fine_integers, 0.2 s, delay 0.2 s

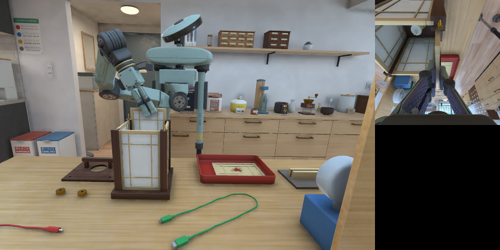R 685 -16 1048, -5 47 -88, -99 -12 0, 5. Base. Camera 1322 183 1159, -97 -10 -24, -11 99 3
68537,-1586,104752,-20711,18338,5178,502,0,0,0

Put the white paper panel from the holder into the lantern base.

68527,-1537,101029,-20722,18338,5180,0,-1,6,1
